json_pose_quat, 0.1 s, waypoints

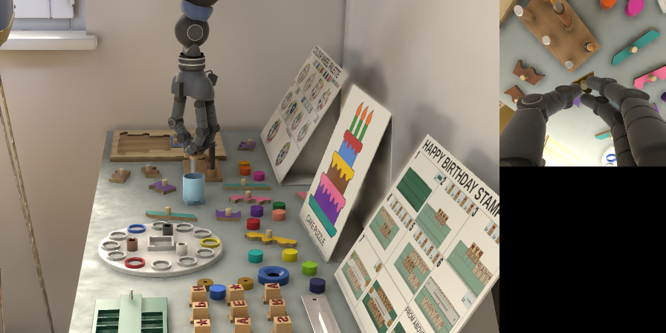R 558 -47 100, 0 0 -100, 63 -78 0, 1, tips 0 -13 176, 15 14 178, -15 7 177. Camera 290 -1867 648, 21 93 -31, 98 -21 2
{"arm": {"position": [0.558, -0.047, 0.100], "rotation": [0.001, 0.943, 0.333, -0.001], "gripper": 0.001, "thumb": [0.000, -0.013, 0.176], "index": [0.015, 0.014, 0.178], "middle": [-0.015, 0.007, 0.177]}}

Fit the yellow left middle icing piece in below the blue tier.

{"arm": {"position": [0.538, 0.037, 0.111], "rotation": [0.001, 0.993, 0.118, -0.003], "gripper": 0.000, "thumb": [0.000, -0.009, 0.175], "index": [0.015, 0.010, 0.177]}}
